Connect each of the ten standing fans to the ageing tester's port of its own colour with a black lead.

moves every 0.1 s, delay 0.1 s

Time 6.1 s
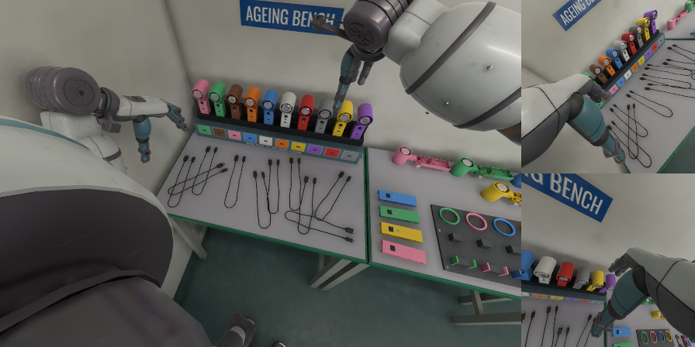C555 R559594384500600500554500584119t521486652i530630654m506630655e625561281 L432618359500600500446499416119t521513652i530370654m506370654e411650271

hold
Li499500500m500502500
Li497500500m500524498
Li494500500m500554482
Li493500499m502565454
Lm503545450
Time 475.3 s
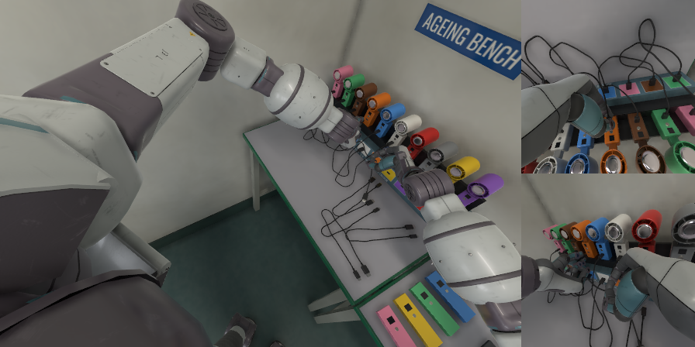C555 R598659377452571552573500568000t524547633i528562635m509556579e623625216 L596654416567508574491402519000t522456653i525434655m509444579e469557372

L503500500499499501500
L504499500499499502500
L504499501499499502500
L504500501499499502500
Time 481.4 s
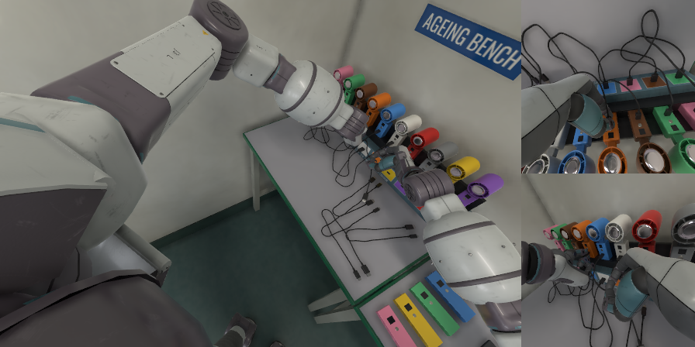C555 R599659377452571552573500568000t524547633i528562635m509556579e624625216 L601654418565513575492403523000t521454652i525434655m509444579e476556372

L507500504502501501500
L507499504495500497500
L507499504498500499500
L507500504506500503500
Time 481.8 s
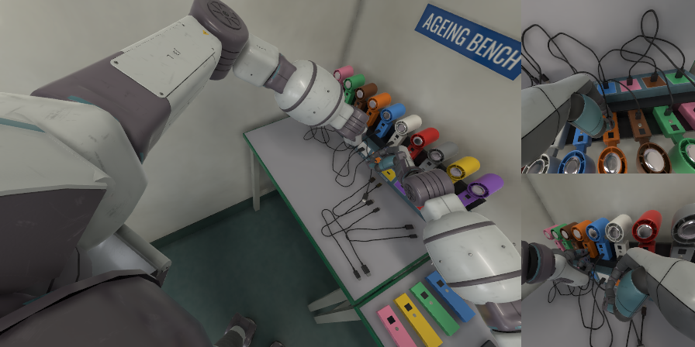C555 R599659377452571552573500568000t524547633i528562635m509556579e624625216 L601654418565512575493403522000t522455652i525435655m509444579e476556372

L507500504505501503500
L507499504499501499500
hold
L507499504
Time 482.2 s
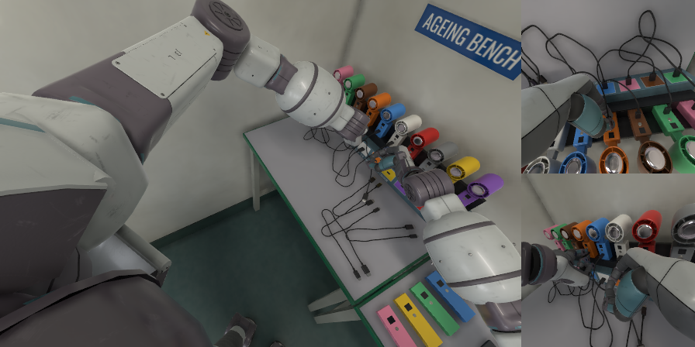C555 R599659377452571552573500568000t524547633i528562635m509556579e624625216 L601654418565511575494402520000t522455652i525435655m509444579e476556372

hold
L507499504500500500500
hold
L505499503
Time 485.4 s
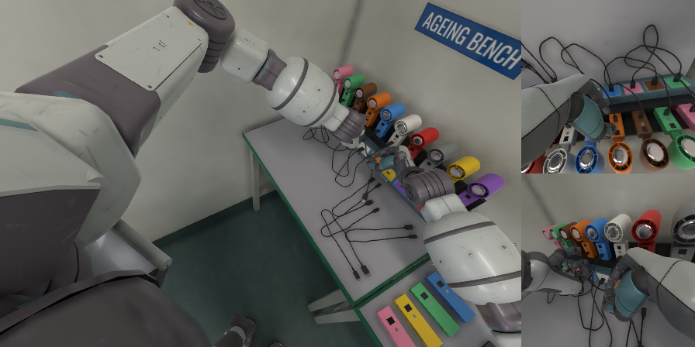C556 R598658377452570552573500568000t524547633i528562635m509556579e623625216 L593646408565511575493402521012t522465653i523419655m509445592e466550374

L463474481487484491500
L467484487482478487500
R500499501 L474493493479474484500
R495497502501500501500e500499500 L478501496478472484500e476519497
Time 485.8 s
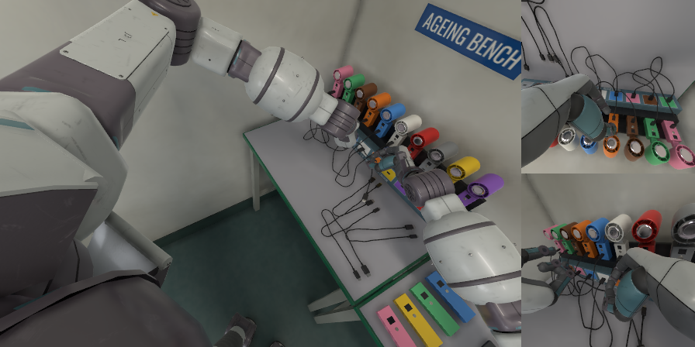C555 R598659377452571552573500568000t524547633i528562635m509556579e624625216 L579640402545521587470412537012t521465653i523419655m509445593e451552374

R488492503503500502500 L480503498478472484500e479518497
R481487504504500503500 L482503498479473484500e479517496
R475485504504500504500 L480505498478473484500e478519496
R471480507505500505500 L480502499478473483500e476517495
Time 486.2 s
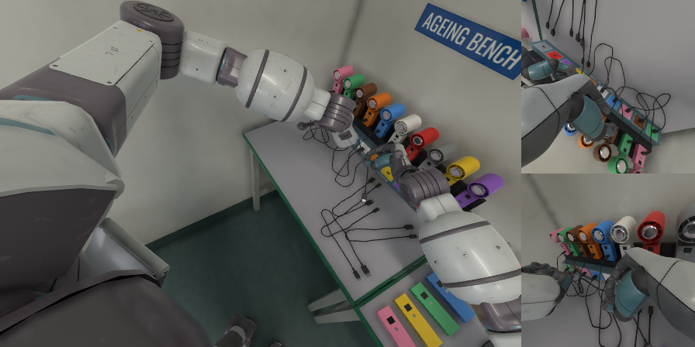C555 R593655378450567554573500568000t524547633i528562635m509556579e622626216 L571642402519539590440432542012t521465653i523419655m509445593e444558373

R469479508506500505500 L480503500478473484500e476516494
R468479508506500505500 L480504500479473484500e476515493
R467479508506500505500 L480504501479473484500e475514493
R467478508506500506500 L479504501479473484500e473513492
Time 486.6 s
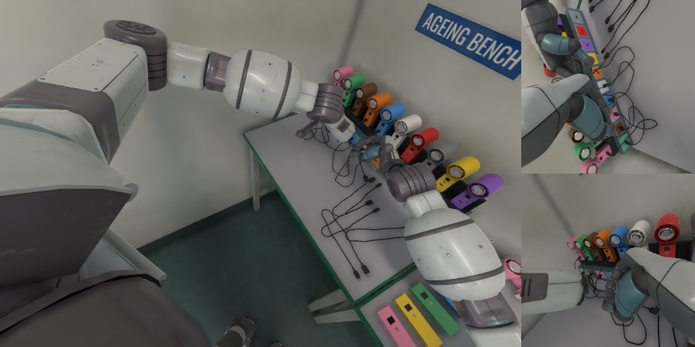C556 R580646381445559559573500568000t524547633i528562635m509556579e616631218 L562644401498563577413461530012t521465653i523419655m509445593e435564371

R467480508506500506500 L479504501478473484500e472513492
R468478508507500506500 L478503502478473484500e471511491
R469481507506500505500 L477505502478473484500e470511490
R473482506505500504500 L477504502479473484500e470510488
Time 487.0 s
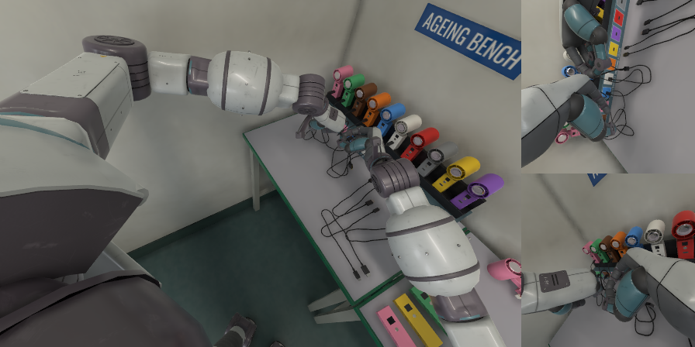C555 R565636384440548565574500568000t524547633i528562635m509556579e606637222 L551647400490588547401490497012t521465653i523419655m509445593e421570366

R478485505504500504500 L476504503479473484500e469509487
R485490504503500503500 L476506503478473484500e469508486
R490495502502500502500 L475508502478473484500e469508486
R496496502 L477506502479473484500
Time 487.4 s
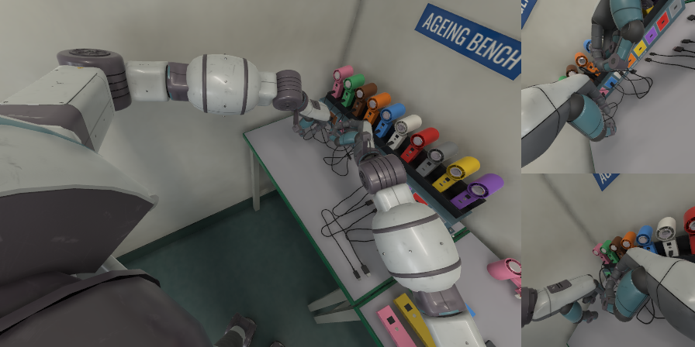C555 R558631386439543566573500568000t524547633i528562635m509556579e600640225 L542649400499599515409505460012t521465653i523419655m509445593e408573361

R498499500 L478508501479473484500
R499499500501500500500 L484510499479473484500
R500500500 L492513497480474485500
L507517494483480488500
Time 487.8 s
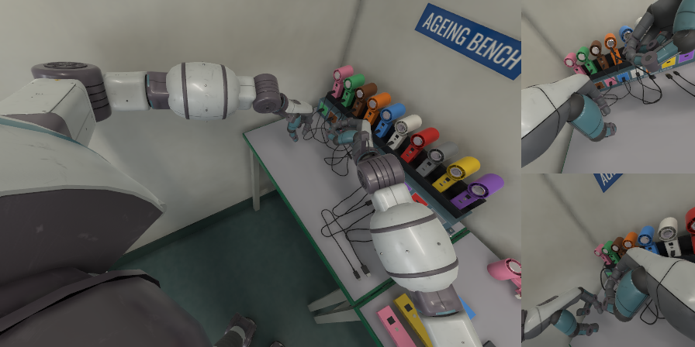C555 R558631386439542567573500568000t524547633i528562635m509556579e600640225 L536653398520597489432506427012t521465653i523419655m509445593e399578355

L519517492488486492500
L523514492494493496500
L518509495e514510502
L510504498500499500500e508503502
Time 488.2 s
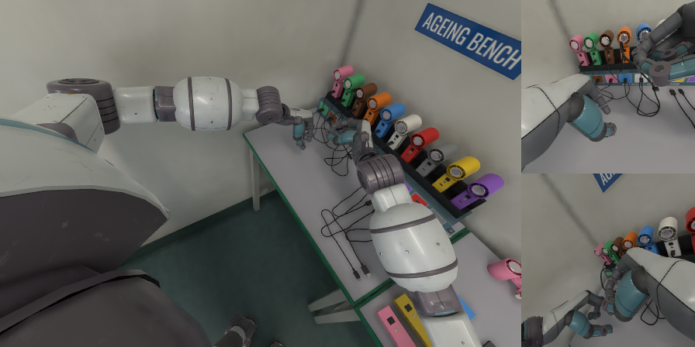C556 R558631386439542567574500568000t524547633i528562635m509556579e599640224 L544658395529594481442502418012t521465653i523419655m509445593e403585354

hold
hold
hold
hold
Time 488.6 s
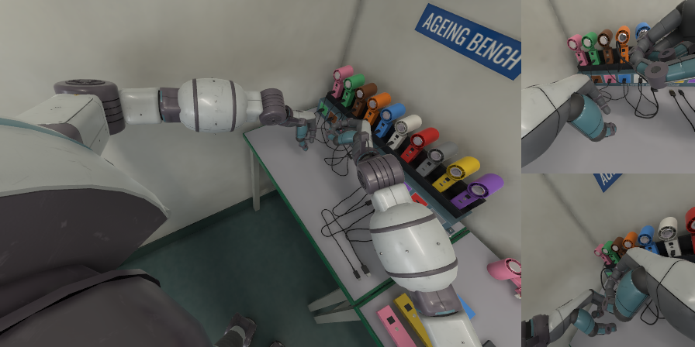C555 R558631386439542567574500568000t524547633i528562635m509556579e600640225 L545659395529594482443502418012t521465653i523419655m509445593e404585355

R506500496
R513501490
R520501484
R524502480
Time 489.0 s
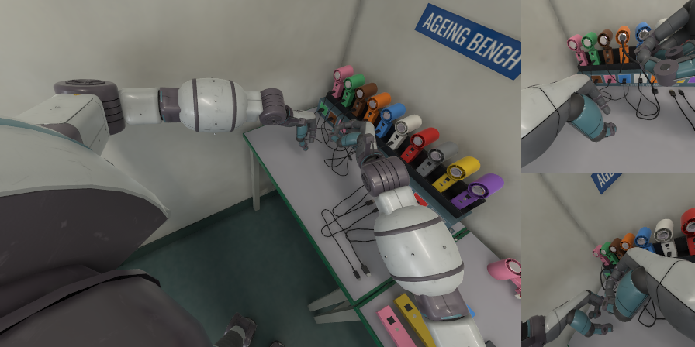C556 R562631383439542567574500568000t524547633i528562635m509556579e603640220 L545659395529594482443502418012t521465653i523419655m509445593e404585355

R527502477e525489473
R529502474e527487470
R530501471e526487467
R527503468e522487464 L501500499
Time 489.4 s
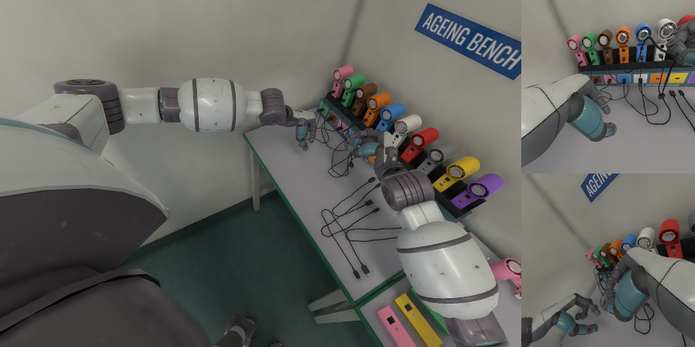C555 R574632373439542567574500568000t524547633i528562635m509556579e612635209 L545659395529594482443502418012t521465653i523419655m509445593e404585355

R524502466e520487462 L503500493
R518500465500499500500e516487462 L506499485
R506500466e508493465 L509501476
R493496470e500499472 L513499471
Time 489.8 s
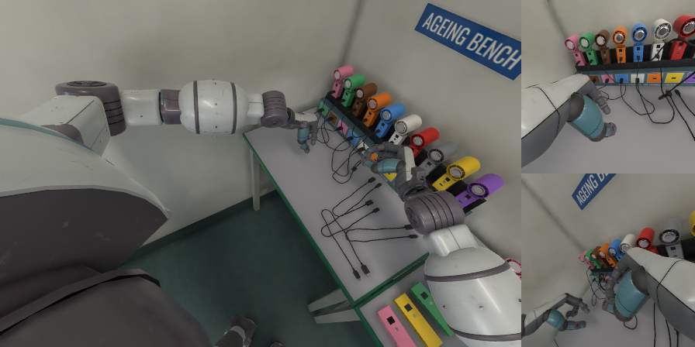C555 R581632359439542567573500568000t524547633i528562635m509556579e618631194 L547659390529594482443502418012t521465653i523419655m509445593e405587354

R482496481e493505485 L515499466
R478496493e489509498 L516500463
R481495501e489509505 L516499463
R486497502e493506505 L516500464
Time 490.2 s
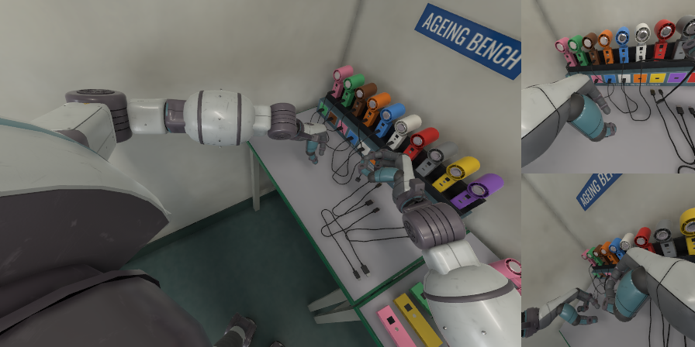C555 R574630354438542567573500568000t524547633i528562635m509556579e615634190 L554658375529594482443502418012t521465653i523419655m509445593e408592353

L514500468500500500500
R498500500 L512500473
L508500482
L505500488
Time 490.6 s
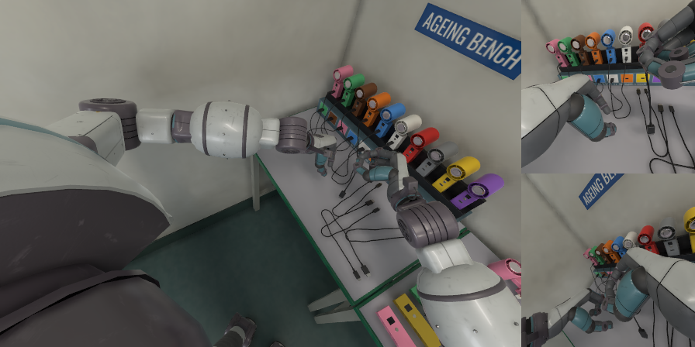C555 R572630354438542566573500568000t524547633i528562635m509556579e614634191 L558658364529594482443502418012t521465653i523419655m509445593e411596352

L503500494
hold
hold
hold
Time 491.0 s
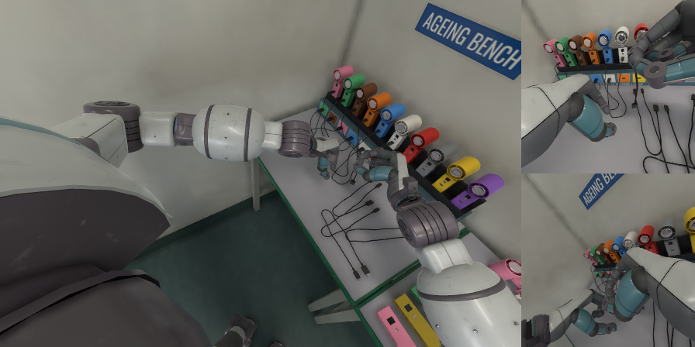C556 R572630354438542566573500568000t524547633i528562635m509556579e614634191 L559658363529594482443502418012t521465653i523419655m509445593e412597352

hold
hold
hold
hold
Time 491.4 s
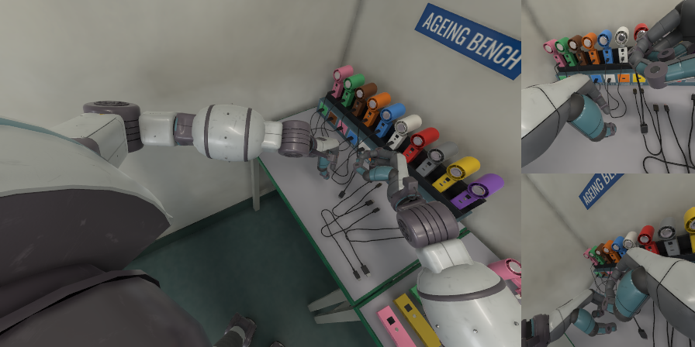C555 R572630354438542566573500568000t524547633i528562635m509556579e614634191 L559658363529594482443502418012t521465653i523419655m509445593e412597352

hold
hold
hold
hold
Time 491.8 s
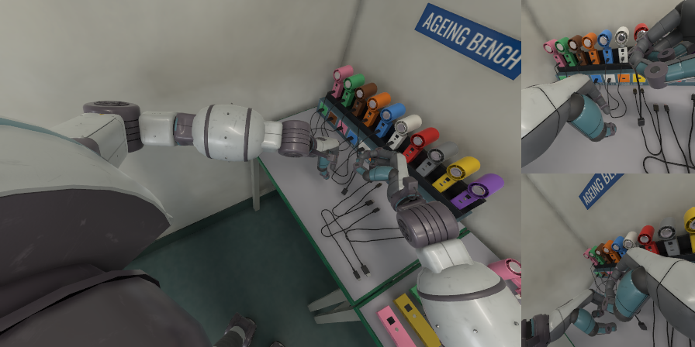C555 R572630354438542566573500568000t524547633i528562635m509556579e614634191 L559658363529594482443502418012t521465653i523419655m509445593e412597352

hold
hold
hold
hold
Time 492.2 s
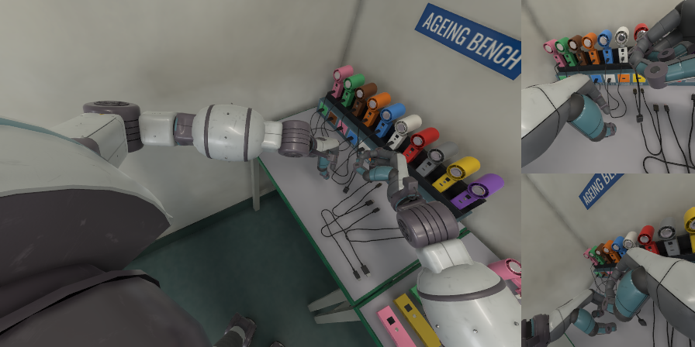C555 R572630354438542566573500568000t524547633i528562635m509556579e614634191 L559658363529594482443502418012t521465653i523419655m509445593e412597352

hold
hold
hold
hold
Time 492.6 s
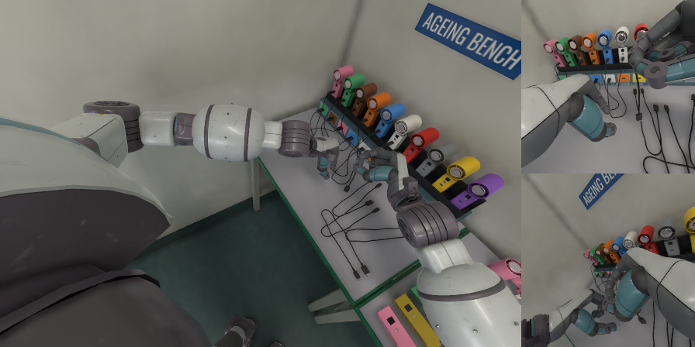C555 R572630354438542566573500568000t524547633i528562635m509556579e614634191 L559658363529594482443502418012t521465653i523419655m509445593e412597352

hold
hold
hold
hold
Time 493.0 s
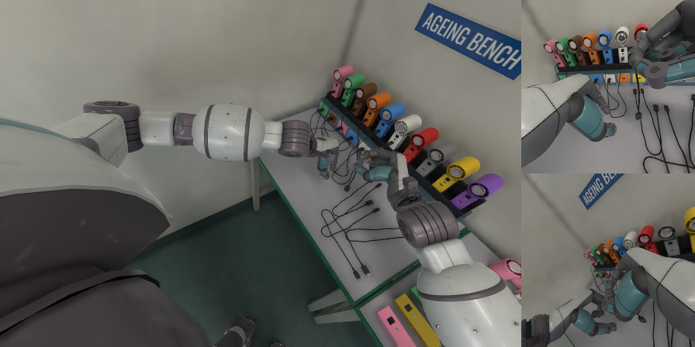C555 R572630354438542566573500568000t524547633i528562635m509556579e614634191 L559658363529594482443502418012t521465653i523419655m509445593e412597352

hold
L505499496500499500500
L510499491499497500500
L517500486499495500500
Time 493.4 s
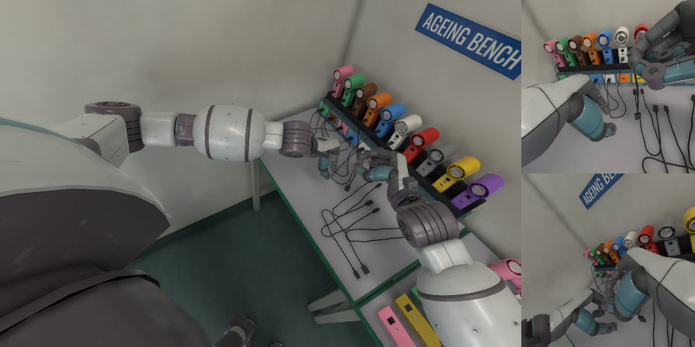C556 R572630354438542566573500568000t524547633i528562635m509556579e614634191 L561658361530594482444502417012t521465653i523419655m509445593e414599352

L521502484499494500500e524515499
L525507482499496501500
L526512482499497501500
L522515485
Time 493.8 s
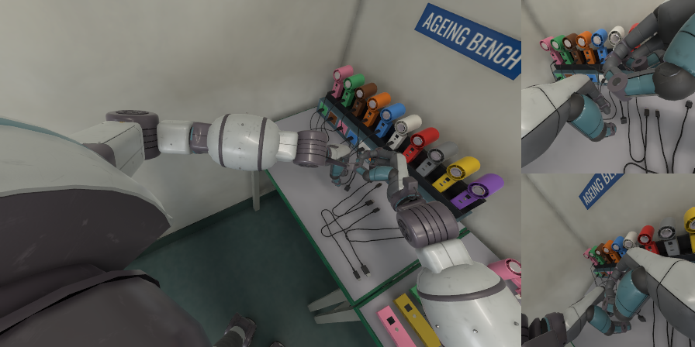C555 R572630354438542566573500568000t524547633i528562635m509556579e614634191 L570660355530594482450500414012t521465653i523419655m509445593e424605351

L516516489
L509514492
L504511494
L500505495
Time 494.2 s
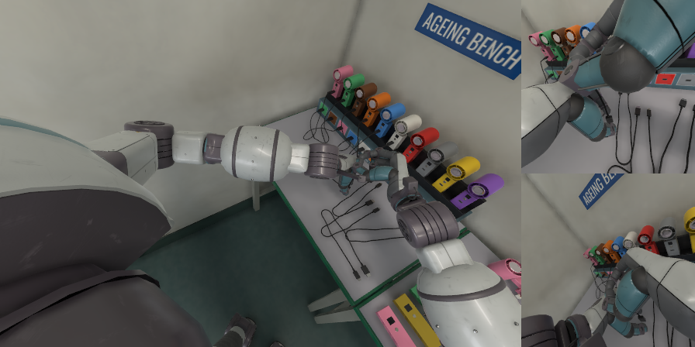C555 R572630354438542566573500568000t524547633i528562635m509556579e614634191 L575666351530594482450499413012t521465653i523419655m509445593e429610348

L497501494
L495500493
L495500494e495498499
L496500497e497498500
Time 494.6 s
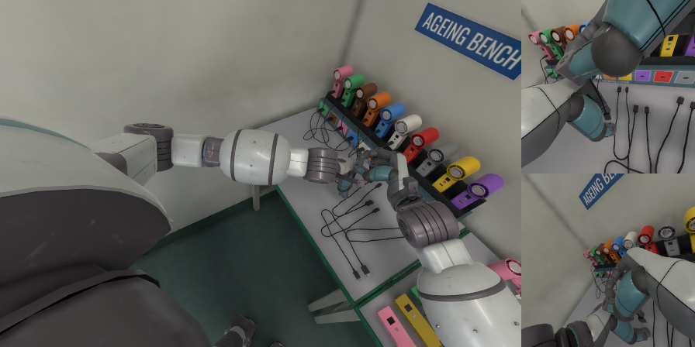C555 R572630354438542566573500568000t524547633i528562635m509556579e614634191 L574666349530594482450500413012t521465653i523419655m509445593e428611348

Le499498501
L499502499500500500500
L501500500
hold
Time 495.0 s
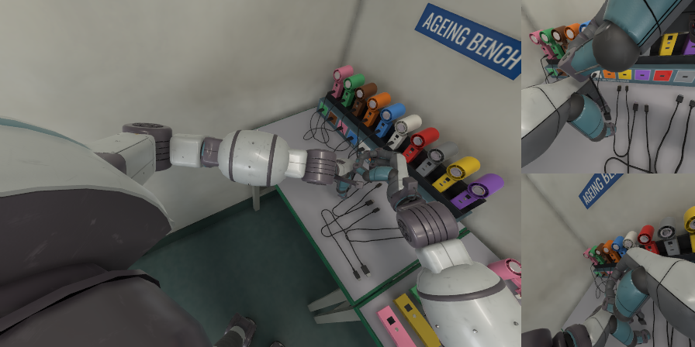C556 R572630354438542566573500568000t524547633i528562635m509556579e614634191 L573667348531594483450500413012t521465653i523419655m509445593e428611348

hold
hold
L500499502499500500500t500496500i500502500
L501499504t500495500i501504500
L501499505498501501500t500495500
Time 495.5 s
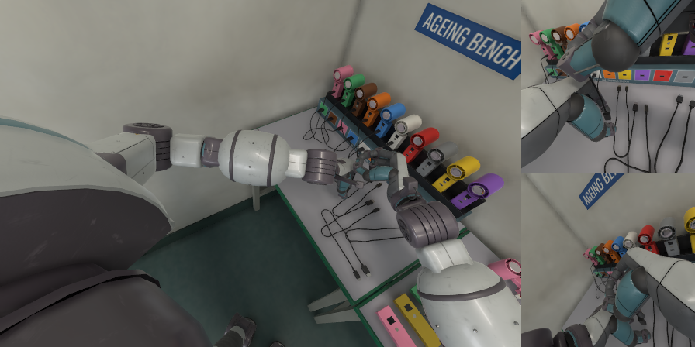C555 R572630354438542566573500568000t524547633i528562635m509556579e614634191 L573666349530594482450500413011t522464653i523420655m509445593e428611348

L501499504t500495500i501504500
L501499505498501501500t500496500i500504500
L501499505t500496500
Lt500496500i500504500
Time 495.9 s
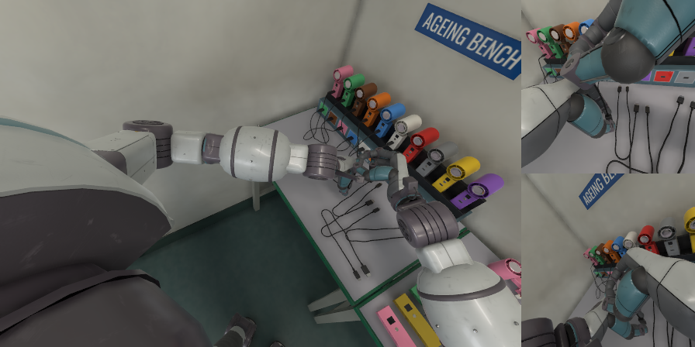C555 R572630354438542566573500568000t524547633i528562635m509556579e614634191 L574666351529593479449496414001t522457653i524426655m509445593e429609349

Lt499496500i500504500
Lt499495500i500504500
Lt500497499i500502499m500500499
Lt501491497i501508497m500501496
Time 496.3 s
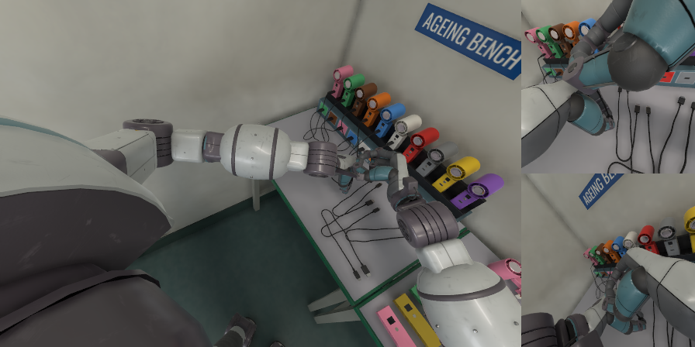C555 R572630354438542566573500568000t524547633i528562635m509556579e614634191 L574666351529593479449496414000t521454654i524428655m509445593e429609349

Lt502486494i502514494
Lt502485494i503515494m500500496
R501500500t502509496i502492494m500500501 Lt502485495i503515495m500500496
R503500503t500498500i499505499m500499505 Lm500500496
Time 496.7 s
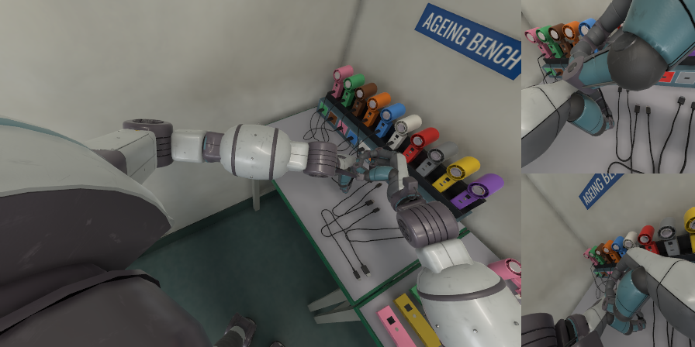C555 R572630354438542566573500568000t524547633i528562635m509556579e614634191 L574666351529593479449496414000t522452653i525429654m509446588e429609349

R505500505t499483503i496523503m500499511 Lm500500496
R505500506t499476504i494531503m500501509 Lm500500496
R506500506t500480504m500501508
R506499506t500490500m500500505 Lm500500496
